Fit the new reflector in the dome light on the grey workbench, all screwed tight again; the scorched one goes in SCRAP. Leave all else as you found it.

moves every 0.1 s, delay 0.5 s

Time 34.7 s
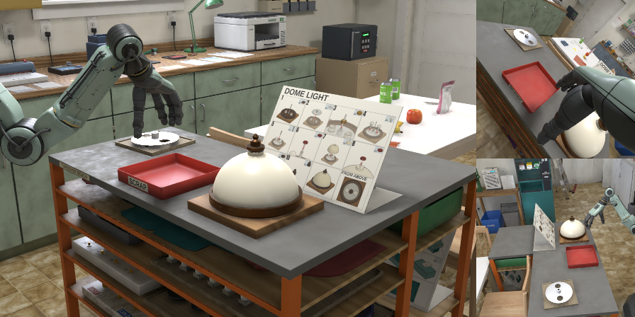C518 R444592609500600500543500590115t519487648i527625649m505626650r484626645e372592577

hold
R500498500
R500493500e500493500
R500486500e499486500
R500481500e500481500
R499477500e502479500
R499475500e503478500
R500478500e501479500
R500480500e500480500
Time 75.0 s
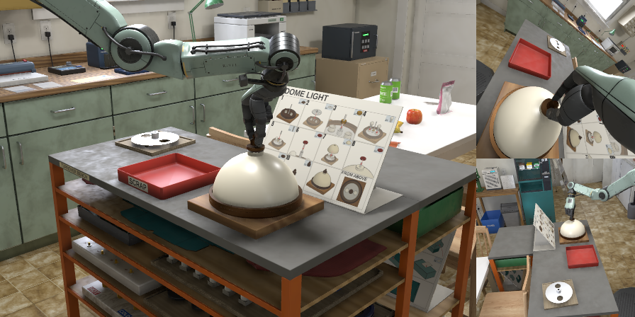C518 R511597599500600500456500590010t521536649i521576650m509554576r487552568e443535581

Rt499493500i499506500m500499503r500499502
Rt499493500i499506500m500499507r500498506
Rt499495500i499505500m499500508
Ri499503500m499500507r500499507
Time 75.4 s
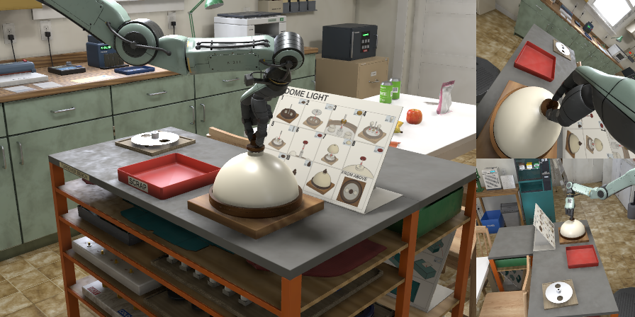C518 R511597599501600500455501589013t521534649i521577650m509554576r487552568e444534581

R500500500501511500500t499500500m500500507r500499506
R500500500501525500500m500499505r500499505
R498501499500532500500t500499500i500501500m500499504r500499503
R498500499500535500500m500500502r500499502
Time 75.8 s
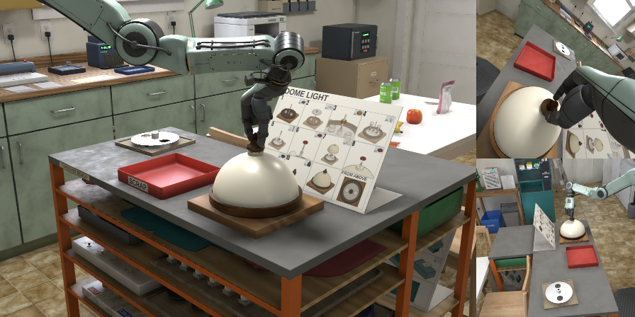C518 R511597600500600500455501589022t520527649i520583650m508553582r487550572e444534581

R499500500500538500500i500501500
R500501501501540500500t500499500
R500501501501541500500
R500500500500540499500
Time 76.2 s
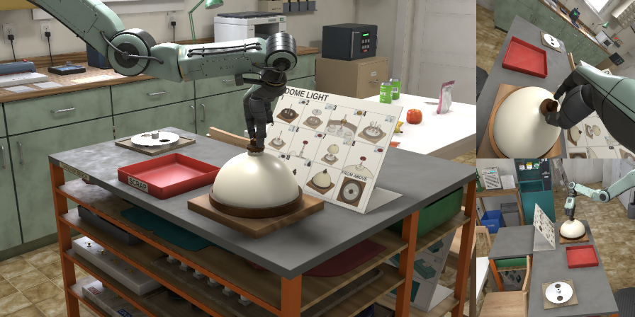C518 R511597599500600499491501600023t520527649i520586650m508552589r487549579e436544580

R500500500500538499500
R499501500500537500500
R500501500499536500500
R500500500499534499500
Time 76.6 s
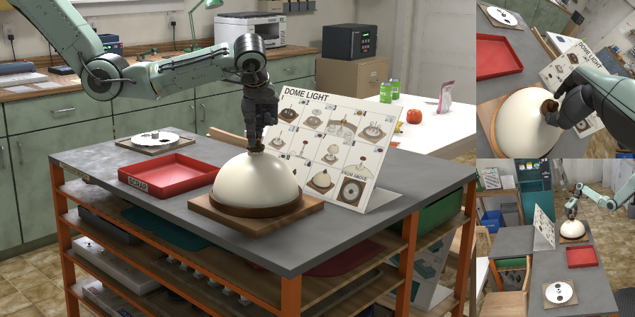C518 R511597599499600500544500590024t520526649i520586650m508552589r487548580e419557580

R500500500499534499500
R500501500499533500500
R500500500499533500500
R500500500499533500500
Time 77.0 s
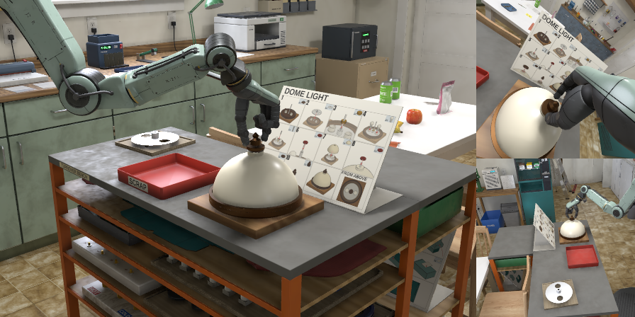C518 R511597599499600501589500545025t520526649i520587650m508552589r487548580e406565585

R500501500499533500500
R500501500499533500500
R500500501499534500500t500502500i500498500
R500500501499536501500t500504500i500497500r500500499
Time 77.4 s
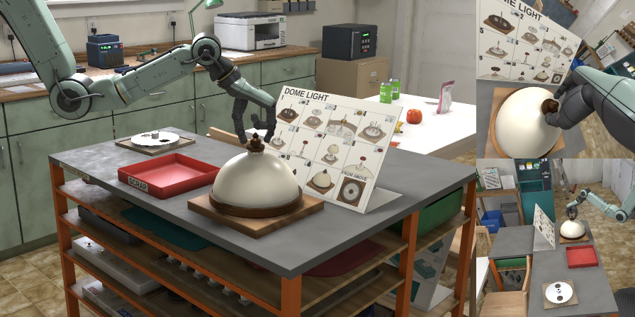C518 R511597599500600501600500495025t520526649i520587650m508552589r487548580e400568589

R500501500499537501500t500508499i501493499m500500497r500501497
R500501500499538501500t500503500i500498500m499500500r500501500
R500500500499540501500t499504500i500496500m500500501r500500501
R500499501499535501500t499505501i500495501
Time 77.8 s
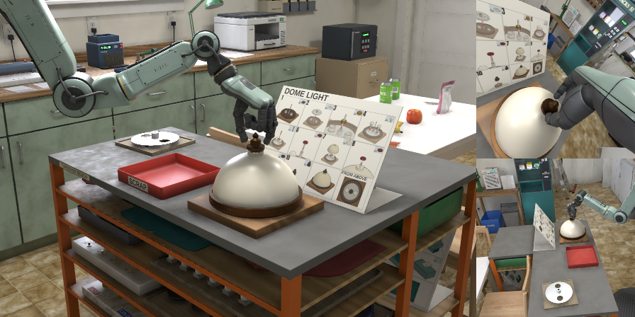C518 R511597599500600501584500445024t520527649i520586650m508552589r487548580e401567594

R500499501499518501500t500509500i501491500
R500499500499505501500t500502500i500498500
Rt501506498i501494498m500500498r500500498
R499500500500493501500t501511497i501490497m500499496r500500496
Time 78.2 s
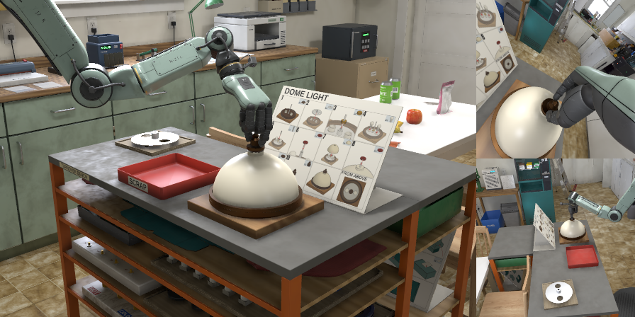C518 R511597599501600501539501408016t519532649i520582650m508552589r487549579e412561601

R500500500500476501500t501513496i502489497
R501500500500464500500i502489497m500500496r500500496
R500499500500461499500t501512497i502489497m500500496r500500497
R500499499500462499500m500500496r500500497
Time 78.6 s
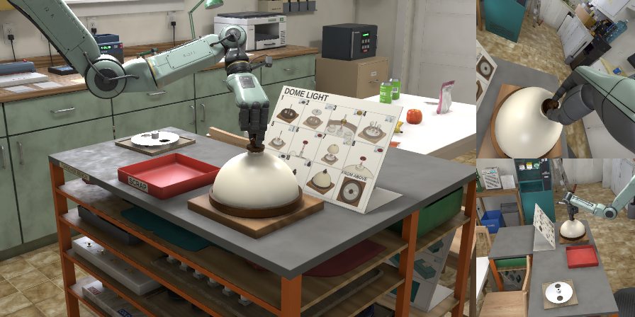C518 R511597599500600500531500405010t520536649i521577650m508552589r487548579e417558603

R501500500500463499500m500500496r500500497
R501500500501465499500
R500500500501467500500m500500496r500501497
R501500500501467500500
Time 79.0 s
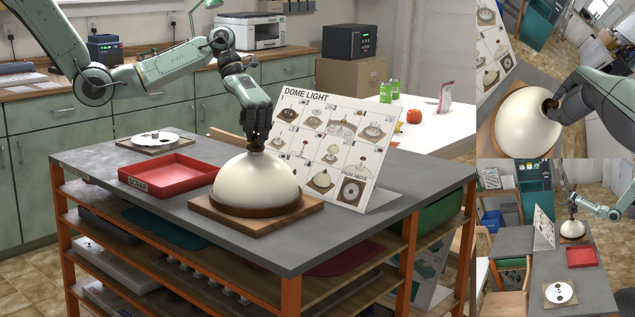C518 R511597599499600500570500428008t520537648i521576650m508552584r487548574e407564598

R501500500501466500500
R500499501500466499500t500512497m500501498r500501498
R500500501500467499500
R501500501501467500500
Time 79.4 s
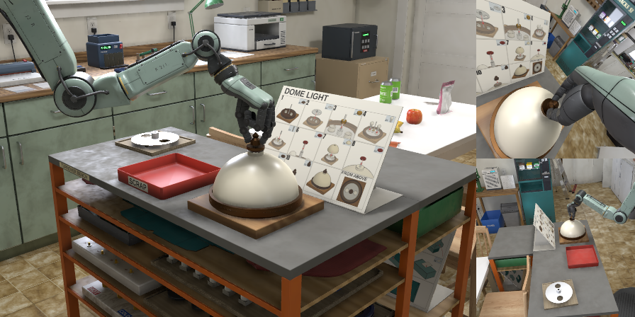C518 R511597599499600500598500482008t520537649i521576650m509552579r487549571e400567592

R501500501501466501500m500501499r499502499
R500500501501465501500
R500500501501463500500
R500500501500461500500
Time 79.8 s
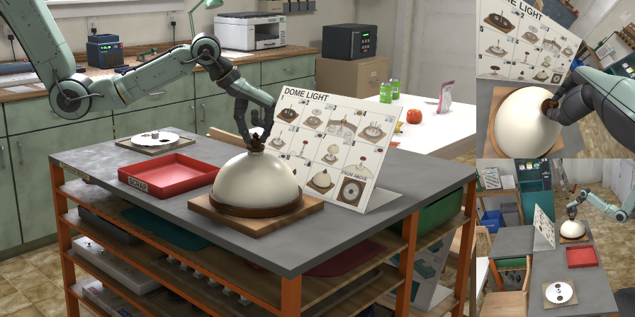C518 R511597599501600499594500533009t519537649i521576650m509553577r487550568e401567587

R500500501500460501500
R500500501500460501500
R500500501500460501500
R500499501500461501500
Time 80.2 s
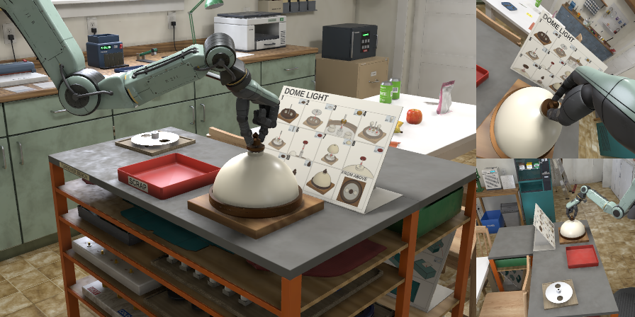C518 R511597599501600500568500573009t519536649i521575650m509554576r486552568e411562582

R499499502500463501500
R499500502499465501500
R499499501499469501500t501509497i501493498
R499499501499481501500t500503499i500498499
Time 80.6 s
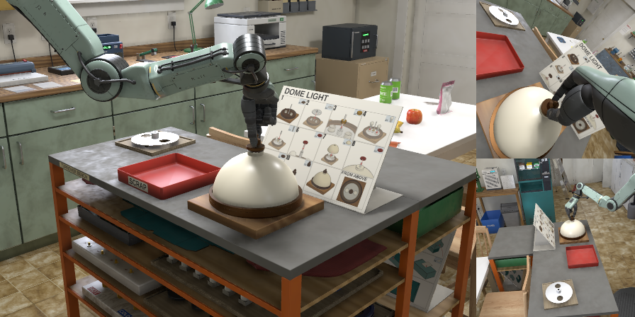C518 R511597599501600500505500600009t520536649i521575650m509554576r486552568e428551579

R499500501499493501500t500499500i500501500
hold
Rt499500500i500501500
Rt499500500i500501500
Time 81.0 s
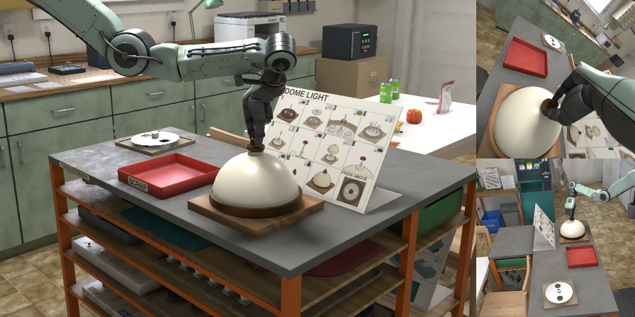C518 R511597599501600501457500590010t520536649i521575650m509554576r486552568e442536580

Rt500497500i500504500
Rt500492499i499507500m500499504r500498504
Rt500492499m500499507r500499506
Rt500496500m500500507r500499506
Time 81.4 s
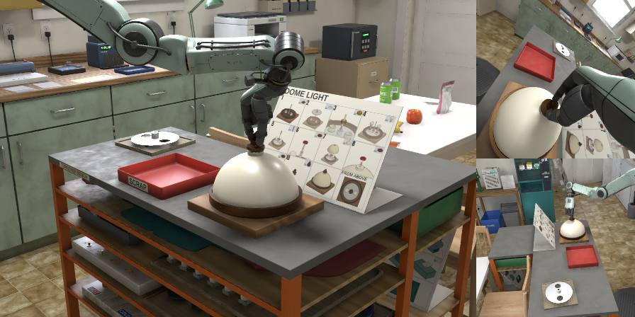C518 R511597599500600500454500589013t520534649i521577650m509554576r486552568e444534581

R500500500500503500500i499502500m499500507r501499506
R500500500500516500500m499500507r501499505
R500500500500528500500m500499505r500498505
R499500499500534500500t500499500i500502500m500500503r500499503
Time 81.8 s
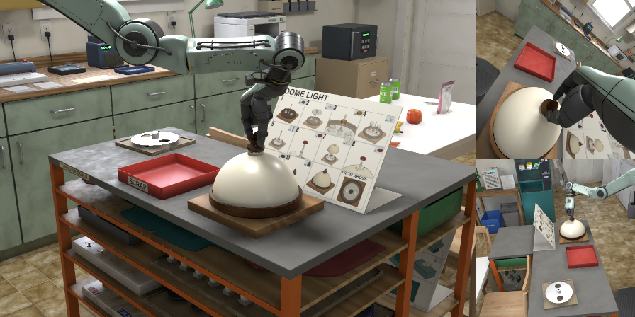C518 R511597600500600500454500589021t520528648i520583650m509553579r486550571e444534581

R499500500501537500500m500500502r500499502
R500501500501539499500
R500501500500540499500
R500500500500541500500
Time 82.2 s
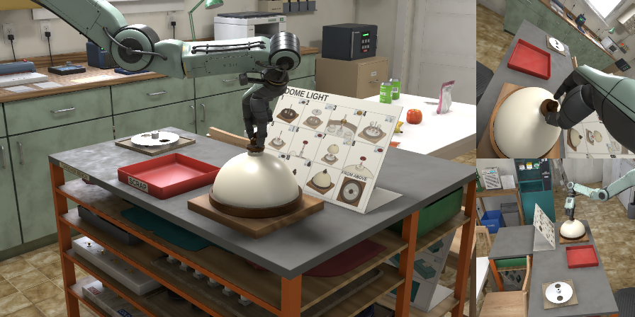C518 R511597600500600499476500597023t520527649i520585650m508552588r487549578e438541580

R500500501500540500500
R500500501500539499500
R500501500500538499500
R499501500499536499500
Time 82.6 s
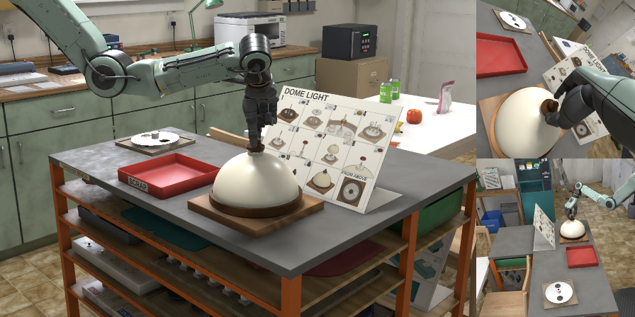C518 R511597599500600500542500591024t520526649i520587650m508552590r487548580e422555580

R500500500499534500500
R500500500499533500500
R500501500499534500500
R500501500499534499500
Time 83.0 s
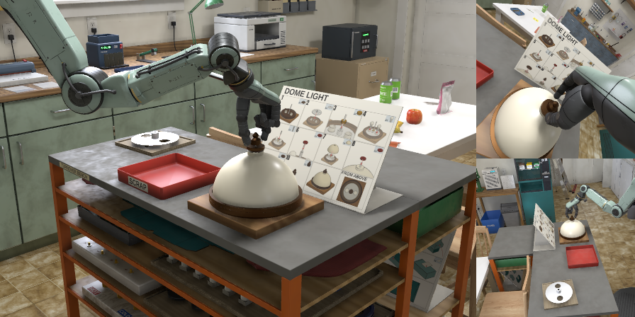C518 R511597599499600501586500551025t520526649i520587650m508552590r487548580e407564584

R500500500499533500500
R500500501499533500500
R500500501499534500500t500501500i500501500
R500501500499535500500
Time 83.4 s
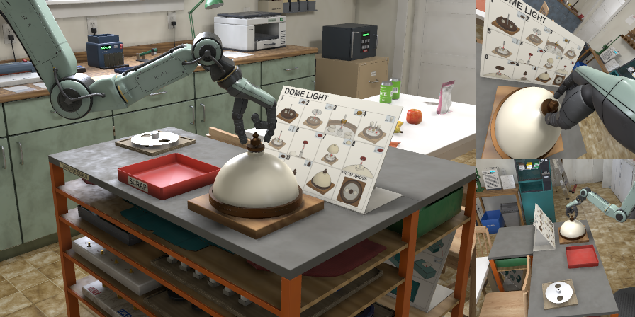C518 R511597599500600501600500501025t520526649i520587650m508552590r487548580e400567589

R500501500499537501500t500505499i500497500m500500499r500500499
R500500501499538501500t500502500i500499500m500501500r500500501
R500500501499539501500t500505500i500496500r500500501
R500500500499539501500t500507500i500494500m500500501r500500501
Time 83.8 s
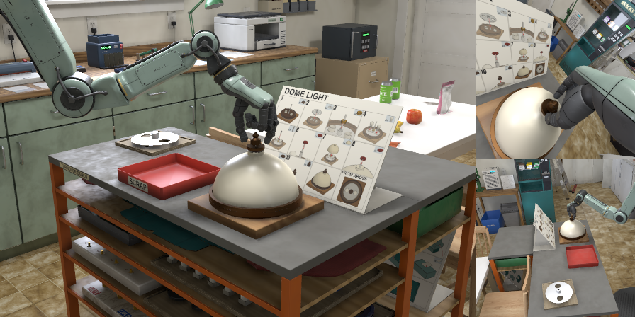C518 R511597599500600501587500450024t520526649i520587650m508552590r487548580e401567594

R500499500499525501500t500510500i501490500
R500499501499509501500t500509500i501489500
Rt500499500i500498500
R500499499500498501500t501502499i500499499m500500498r500500498
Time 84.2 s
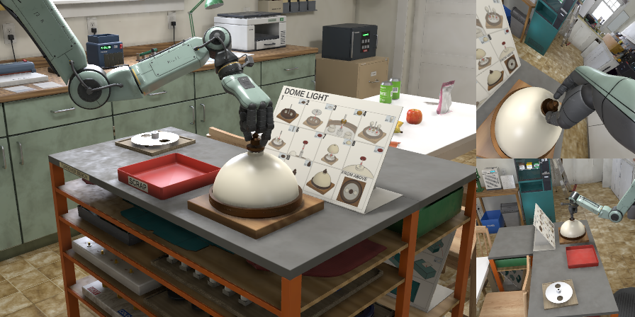C518 R511597599501600501544500410020t520530649i520585650m508553589r487548580e411562601

R500500499500484501500t501507497i501495497m500499496r500500496
R500500500500468500500t501511497i501492497
R500500500500461500500m500500496r500500496
R500499499500460500500t500510497i501491498m500500496r500500497
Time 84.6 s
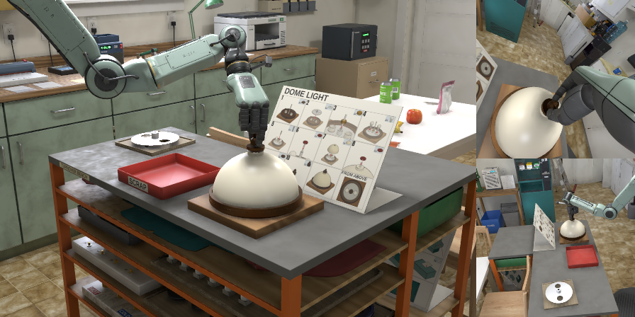C518 R511597599501600500530500405010t520536649i521578650m508552590r487548580e416558603

R500499499500462499500m500500496r500500497
R500500499500464499500m500500496r500500497
R500499500501465499500m500500496r500501497
R500499500501466499500m500500496r500501497
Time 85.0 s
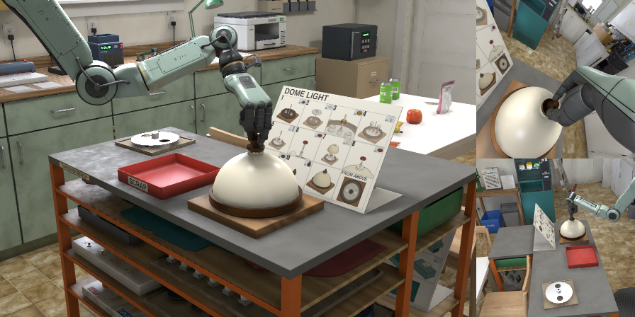C518 R511597599499600500565501424008t521537648i521577649m508552586r487548576e408563599

R501500500501466499500t499510498m500500496r500501497
R501499500501466500500
R501499500501466500500m500501498r500501498
R501500500501466500500
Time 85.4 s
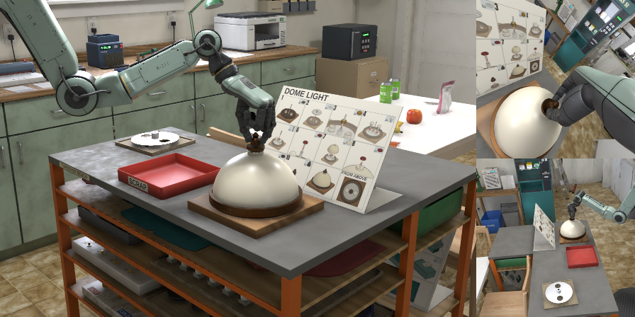C518 R511597599499600500595500470008t521537648i521576649m508552581r487549572e400567593

R501500500501466500500t499511497m500502499r500501498
R501499500501465500500
R501499500500463500500
R501500501500462500500
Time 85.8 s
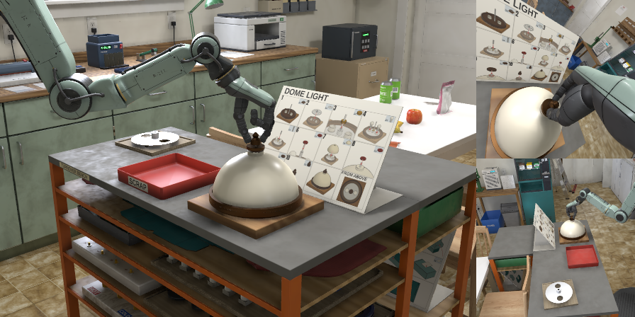C518 R511597599500600500596500528009t520536648i521576649m508552577r487550569e401567588

R501500501501461500500
R501499501501459500500
R501499501501459501500
R501500501500460501500
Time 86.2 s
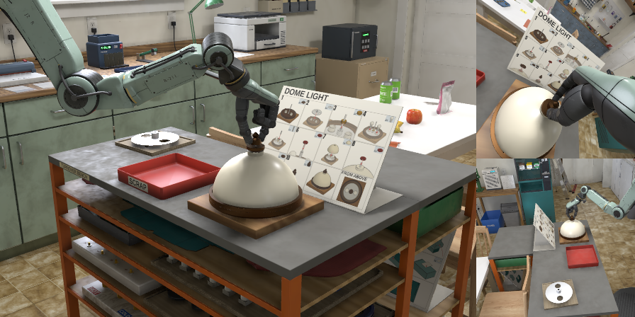C518 R511597599500600499572501569009t520536648i521576649m508554576r487551567e410563583

R501499501500461500500
R500499501500464501500
R500499502500466501500t500510497i501492498r500501500
R500499502500475501500t500505499i501497499
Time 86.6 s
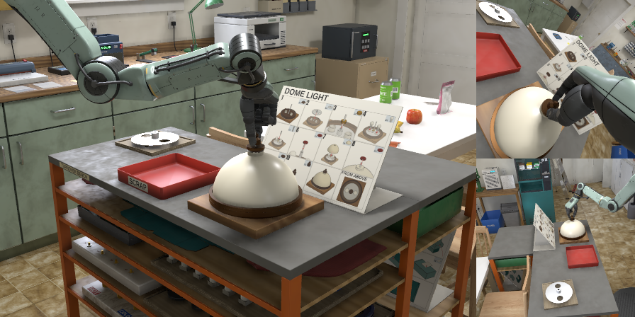C518 R511597599500600500512500599009t520537648i521576649m508554576r487551567e426552579

R500499502500488500500t500499500i500501500r500499500
Rr500499500
hold
Rt499500500i499501500
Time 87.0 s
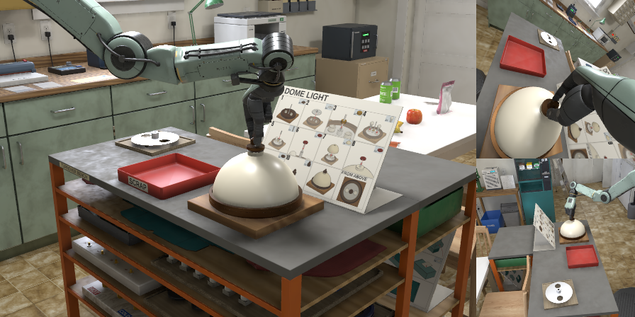C518 R511597599500600500460500592010t520536648i521576649m508554576r487551567e441538580

Rt499499500i499502500
Rt499495499i499506500m500499502r500500502
Rt499493500i499506501m500499507r500499506
Rm500498509r500497508
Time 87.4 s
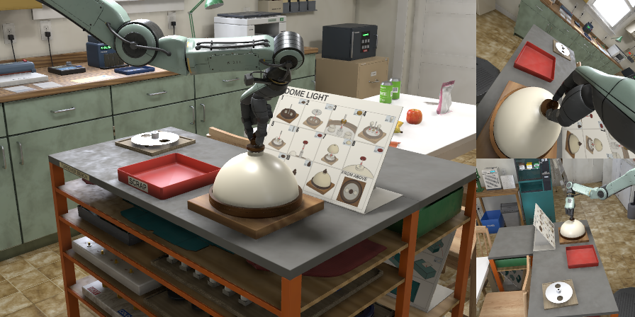C518 R511597600501600500455500589013t521534649i521577649m508554576r487550567e444535581

Rt500497501i500503501m500499509r500498508
R500500499500510501500i500501500m500498505r500499506
R500501499500525501500t500501500m500500503r500501504
R500501499500532500500i500501500m500500503
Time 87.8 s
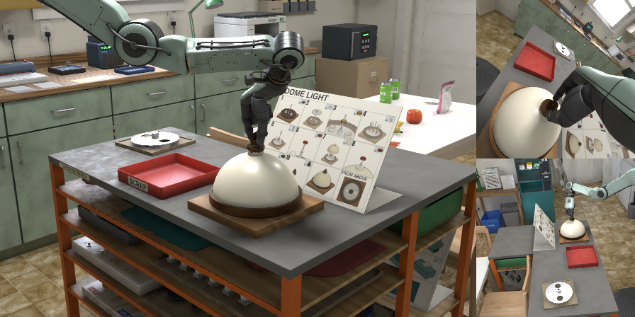C518 R511597600500600500455500589020t520528648i520583649m508553580r487550571e444534581

R499500499500536499500t500499499i500502500
R499500500500538499500t500498500m499501502r500500501
R500500501501539499500
R500500500501540500500
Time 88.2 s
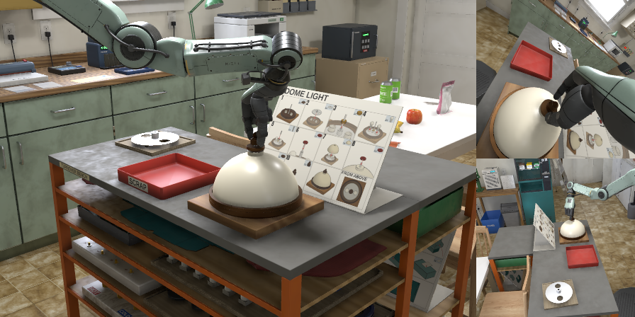C518 R511597599499600499478500598022t520527649i520584650m508551587r487548578e440540580

R500501500500541500500i499500500
R500501500499540499500
R499500500499538499500
R500500500500536499500
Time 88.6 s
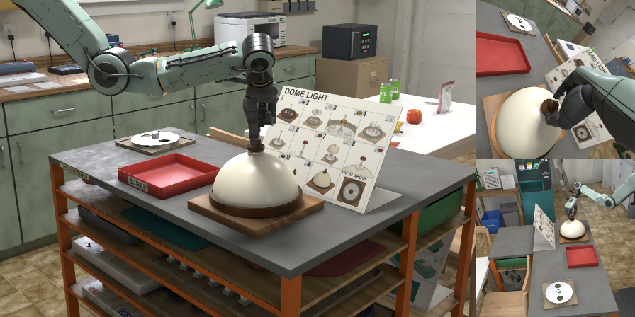C518 R511597599500600500536500593025t520525649i520587650m508552589r487549580e424554580

R500501500500534499500
R500501500499534500500
R501500500499534500500
R501500500499534500500
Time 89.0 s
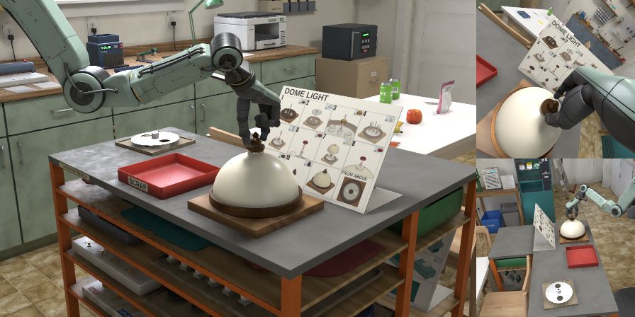C518 R511597599499600500583500556025t520525649i520587650m508552589r487549580e408564584

R500501500499533500500
R500501501499533500500
R500500501498534500500
R500500500498534501500t500501500
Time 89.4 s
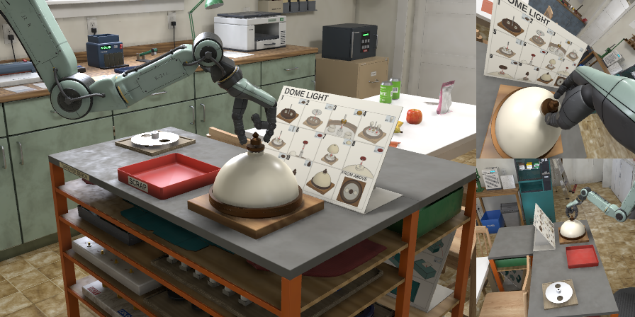C518 R511597599500600501600500506025t520525649i520587650m508552589r487549580e401567588

R500500500499536501500t500505499i500496499m500500499r500500499
R500500500499537501500t500502500i500499500m500500501r500499500
R500500500499539501500t500502500i500498500m500500501r500499500
R500500501499541501500t500506499i501495499m500500499r500500499
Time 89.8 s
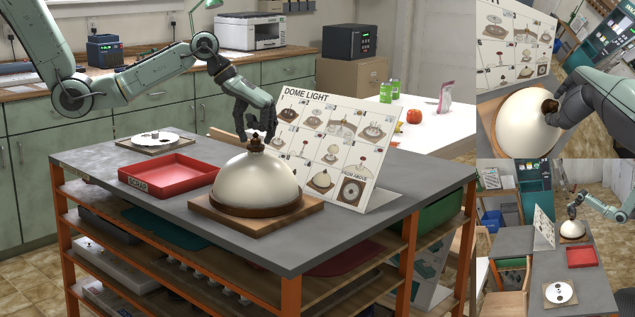C518 R511597599500600501589500455025t520525649i520587650m508552589r487549580e401567593

R500500501499531501500t500502500i500498500m500501500r500501500
R500499500499514501500t500505500i500496500
R500499500499503501500t499506501i500494501r500500501
Rt500509500i501490500m500500501
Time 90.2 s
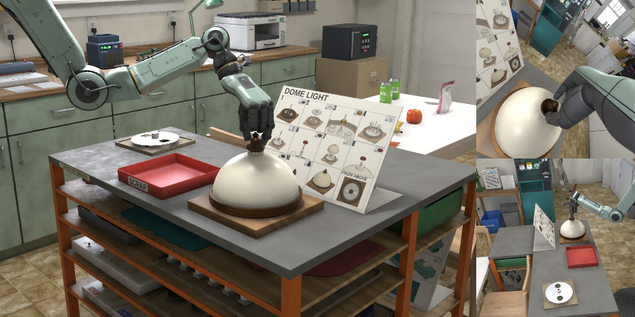C518 R511597599501600501556501417022t520528649i520586650m508552589r487548580e410562600

Rt500501500i500499500
R500500500t500504498i500498499m500500499r500500499
Rt501508497i501494498m500500496r500500496
Rt501511497i501491497
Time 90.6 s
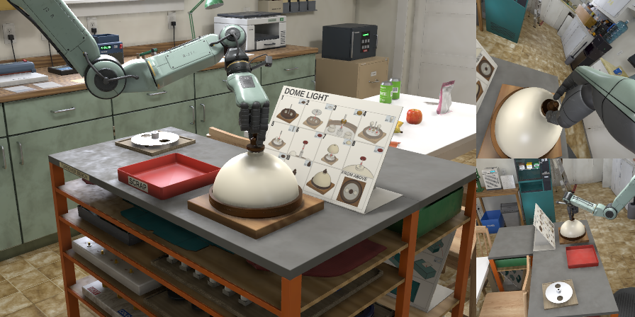C518 R511597599501600500530500405013t519534649i520580650m508553589r487549580e416558603

R500500499500491500500m500500496r500500496
R500500500500474500500t501512497i501491497m500500496r500500497
R500499500500462500500i501491498m500500496r500500497
R500499499500460500500m500500496r500500497
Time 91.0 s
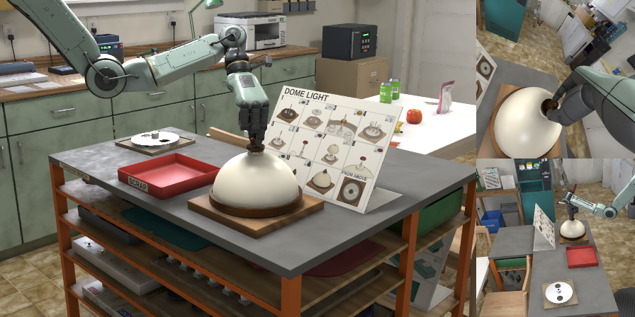C518 R511597599500600500530500405010t520536648i521576649m508553587r487549577e417558603

R500500499501462500500m500500496r500501497
R501500500501464499500
R501500500501465499500m500500497r500501497
R500500500501466499500m500500497r500501497
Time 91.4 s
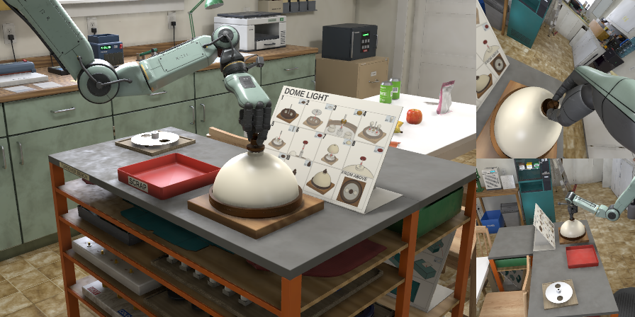C518 R511597599499600500561500421009t520537648i521576649m508553583r487549574e409563600

R500500500501466499500
R501500500501466500500m500501498r500501498
R501500501501466500500
R500500501501466500500
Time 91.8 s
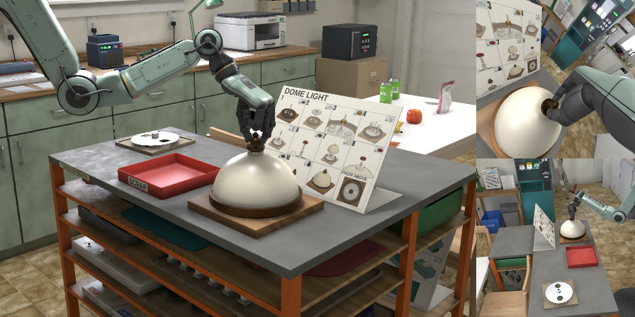C518 R511597599499600500596501472009t520537648i521576649m508553578r487550570e401567593

R500500501501466500500
R501500501501466500500
R500500501501464500500
R500500501500462501500
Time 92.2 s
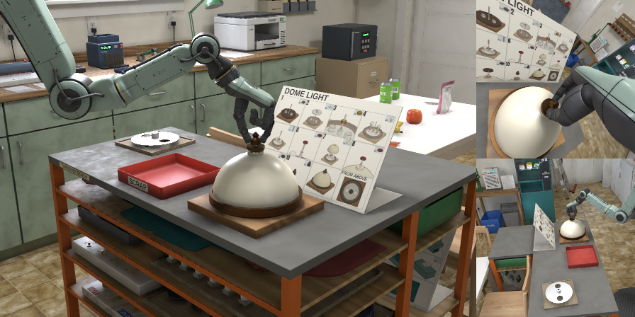C518 R511597599500600499597500524009t520537648i521576649m508554576r487551567e401567588

R501500501500461501500
R500500501501460501500
R500500501501460501500
R500500501500460501500
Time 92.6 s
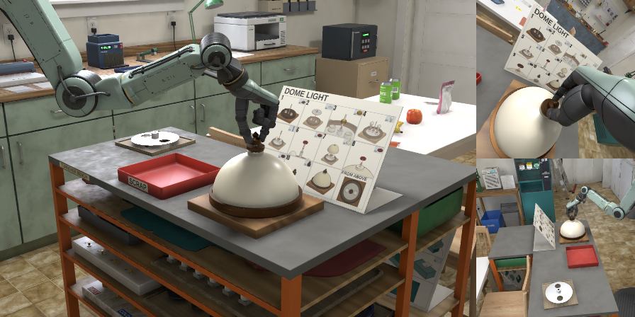C518 R511597599501600500570500571009t520537648i521576649m508554576r487551567e409563583

R499500501500461501500
R499500502500463501500
R499500502500465500500
R499500501500472500500
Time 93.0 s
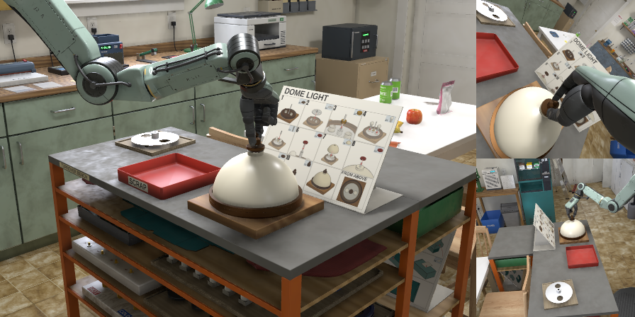C518 R511597599500600500523500597009t520537648i521576649m508554576r487551567e425553579

R499500501499485501500
hold
R499500501
hold
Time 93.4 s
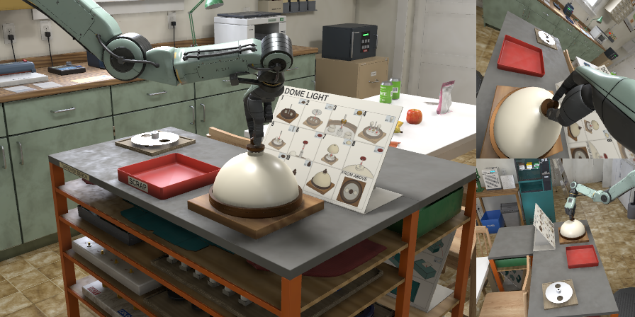C518 R511597599501600501466499594009t520536648i521576649m508554576r487551567e440539580

R499499501
R499497501
R499496501
R499495501
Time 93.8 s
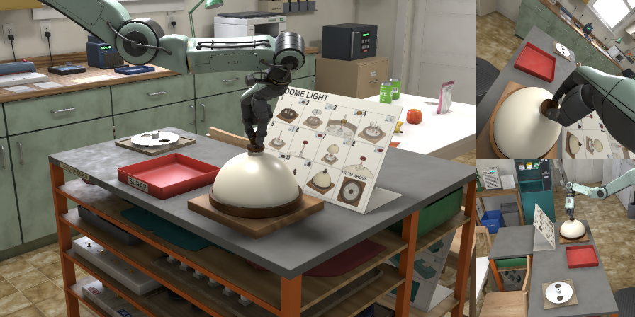C518 R511597599500600501454499589009t520536648i521576649m508554576r487551567e444534581

R499495500
hold
hold
hold
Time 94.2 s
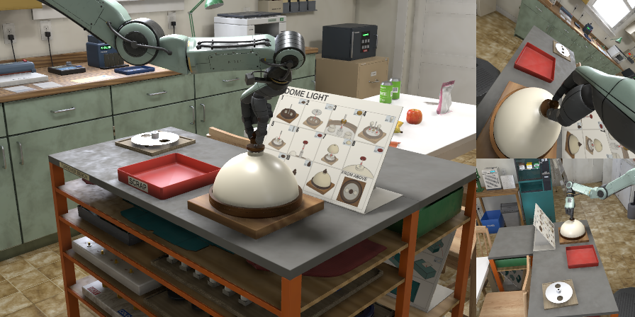C518 R511596599500600500454500589009t520536648i521576649m508554576r487551567e444534581

R500496500500506500500
R500491500500512500500
R499492500500515500500t500511497r500501500
R500493500500517500500
R500494501500517500500
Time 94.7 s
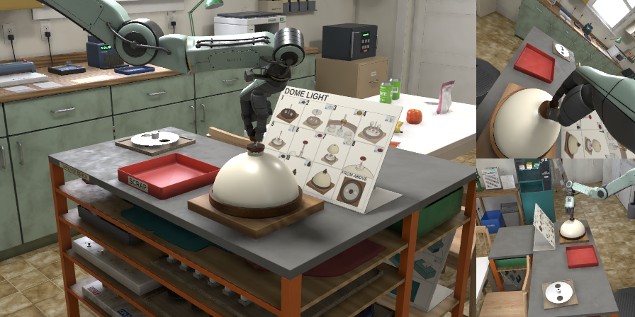C518 R511595600500600500454500589009t520537648i521576649m508554576r487551567e444534581

R500495501500517500500
R500497501500517500500
R498499503500517500500
R493509517500515500500
